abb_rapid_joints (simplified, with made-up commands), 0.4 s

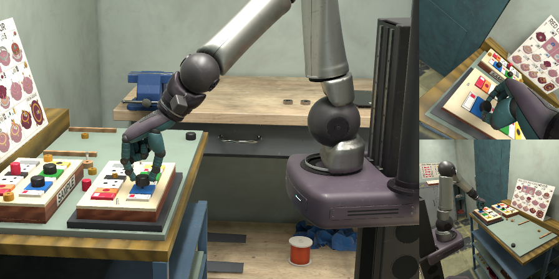R joints 7 11 33 117 -53 34 75, 488 124 92, 0 0 -100, 98 -21 0, 11, tips 15 29 124, 15 66 125, 7 45 63, -10 43 56, -22 41 51. Torso joints 623. Base. Camera 509 1387 547, -12 -95 -29, -99 12 0
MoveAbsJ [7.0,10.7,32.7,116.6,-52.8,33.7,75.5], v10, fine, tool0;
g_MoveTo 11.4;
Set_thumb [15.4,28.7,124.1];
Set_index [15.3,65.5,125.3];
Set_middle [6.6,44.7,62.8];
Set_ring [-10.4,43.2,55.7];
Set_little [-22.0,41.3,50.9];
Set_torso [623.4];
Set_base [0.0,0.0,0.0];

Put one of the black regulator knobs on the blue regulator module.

MoveAbsJ [6.6,11.2,32.3,117.1,-54.1,33.3,76.9], v20, fine, tool0;
g_MoveTo 0.0;
Set_thumb [16.5,42.5,120.2];
Set_index [17.3,51.2,121.2];
Set_middle [6.6,44.8,62.7];
Set_ring [-10.6,43.6,55.4];
Set_little [-21.3,40.4,51.6];
Set_base [-0.1,-0.1,0.0];
